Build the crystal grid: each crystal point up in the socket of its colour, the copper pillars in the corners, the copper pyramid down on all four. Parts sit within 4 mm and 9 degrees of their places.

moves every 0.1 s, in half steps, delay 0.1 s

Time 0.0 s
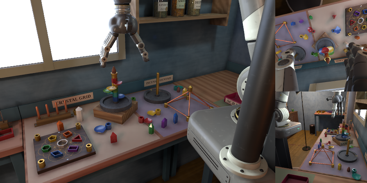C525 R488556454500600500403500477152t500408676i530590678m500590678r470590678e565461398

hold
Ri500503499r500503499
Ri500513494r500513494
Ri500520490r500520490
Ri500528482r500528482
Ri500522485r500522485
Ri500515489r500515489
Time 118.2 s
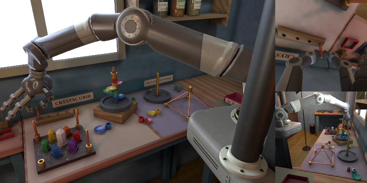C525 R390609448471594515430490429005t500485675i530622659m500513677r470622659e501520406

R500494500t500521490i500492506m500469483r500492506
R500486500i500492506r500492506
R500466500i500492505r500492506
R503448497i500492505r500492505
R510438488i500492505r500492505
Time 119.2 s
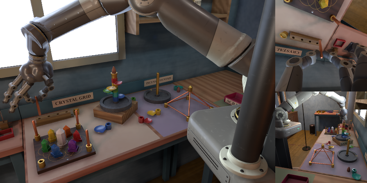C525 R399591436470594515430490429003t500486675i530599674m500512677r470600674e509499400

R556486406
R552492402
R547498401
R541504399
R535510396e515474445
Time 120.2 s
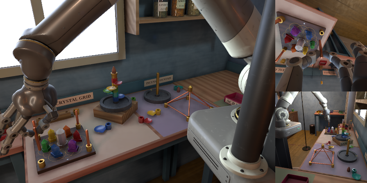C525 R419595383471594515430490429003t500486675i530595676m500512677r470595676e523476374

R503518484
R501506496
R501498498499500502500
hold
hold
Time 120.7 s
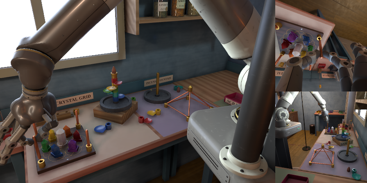C525 R420598379471595515430490429003t500486675i530595676m500512677r470595676e522477372

R500510503
R502520504498500499500
R500524503
R499524502
R502524501
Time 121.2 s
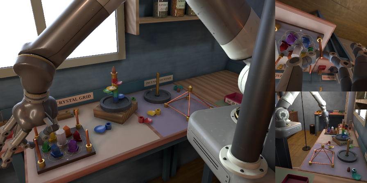C525 R420601380472595515430490430003t500486675i530595676m500512677r470595676e520479372

R503524500
R503526500
R502528501
R502524501
R504526501
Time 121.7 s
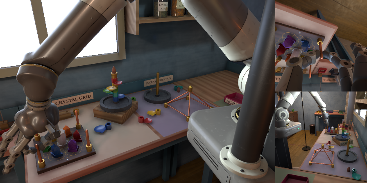C525 R420607380471595515430490429003t500486674i530595676m500513677r470595676e518481372

R503526500
hold
hold
hold
R500504500t500514494m500476489
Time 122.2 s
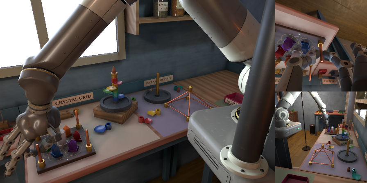C525 R420609380471595515430490429003t500486674i530595676m500513677r470595676e517482372

R502502501t500505498m500491497
R500502500t500499500m500501500
R500502500t500498500m500502500
Rt500497500m500502500
Rt500496500m500503500
Rt500496500
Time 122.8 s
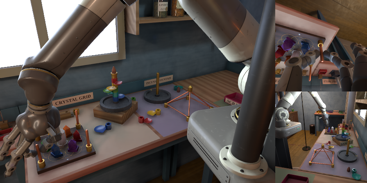C525 R420609380472595515430490429008t500484675i530595676m500516678r470595676e517482372

Ri500502499r500502499
R500496500t500496501i500515492m500504500r500515492
R500480500t500496501i500519489r500520488
R504462501t500496501i500523485r500520487
R519446511500502500500i500516489m500502500r500516489
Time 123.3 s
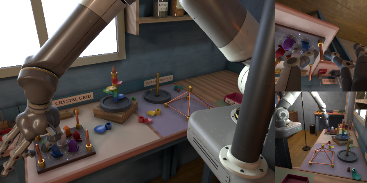C525 R420608380472595515430490429017t500479675i530606671m500520678r470606671e518481372

R537442524498504499500i500511491r500511491
R557450541497506497500i500506495r500507494
R574464552495506496500t500499500r500504497
R583478557495506496500
R586486557498508496500r500501499
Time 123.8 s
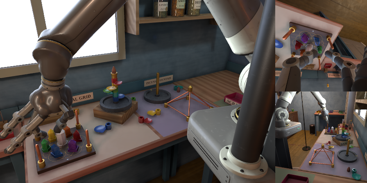C525 R430595387473595514428490432022t500477676i530623658m500522678r470623658e531471376

R586490557497508495500
R587492558497508495500
R587492561495508496500
R587490558495508496500
R586490557495508493500
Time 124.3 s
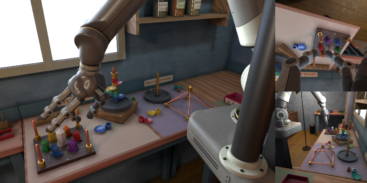C525 R456591404476596512422489438022t500476676i530624657m500522678r470624657e548463381

R586492560495510493500
R586492560495510496500
R586490560495510496500
R587490558495510496500
R584492558494508495500
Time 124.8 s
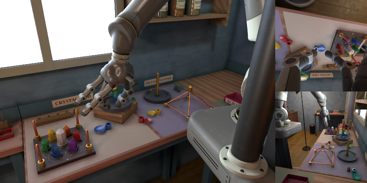C525 R480589420480598510417489445022t500476676i530624657m500522678r470624657e563458381

R584492558494508495500
R586490560497510495500
R587490558497510495500
R586490557495510496500
R586492560495510496500
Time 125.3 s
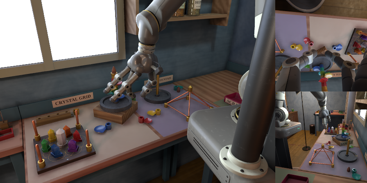C525 R504586435484599507413489453022t500476676i530624657m500522678r470624657e573456380

R586492560495508496500
R586492560495508496500
R586490560495508496500
R584490558495508496500
R586492557495508496500
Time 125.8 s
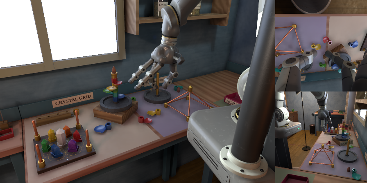C525 R528584451487599503409489460022t500476676i530624657m500522678r470624657e577456381

R587492558495508496500
R587492561495508496500
R586496560497508497500
R583504557497508497500e489510538
R575518551497506497500
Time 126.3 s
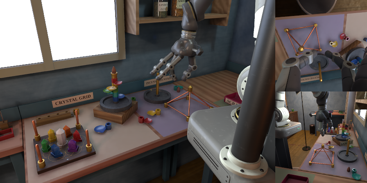C525 R552582467489599499406489467022t500476676i530624657m500522678r470624657e578457388

R563530543497504497500
R542538528498504499500
R518536513
R503522503501502498500
hold
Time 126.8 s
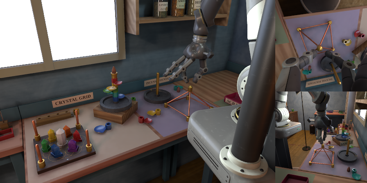C525 R566589477489599497405489472022t500476676i530624657m500522678r470624657e575461400

hold
hold
R502516501t500495500m500505500
R500532503
R500540503
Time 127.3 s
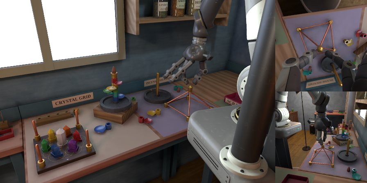C525 R566592477490599497405490472024t500476676i530624657m500522678r470624657e574461401

R500536500
R500522497
R501508498
hold
hold
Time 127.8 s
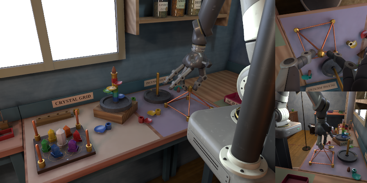C525 R566599477490599497405489472032t500471676i530624657m500527678r470624657e573463406

R500500500t500504500m500496500
R498502499t500505500
Rm500496500
Rt500505500m500496500
Rt500505500m500496500
Rt500505500m500496500
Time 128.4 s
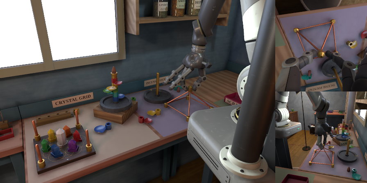C525 R566599477490599497405490472023t500476676i530624657m500522678r470624657e573463406

Rt500499500m500496500
R500500500t500502499m500497499
Rt500507497i500496504m500489496r500496504
Rt500513495i500493506m500483493r500493506
R500496500t500514495i500493506m500481492r500493506
R500486500i500492506r500492506
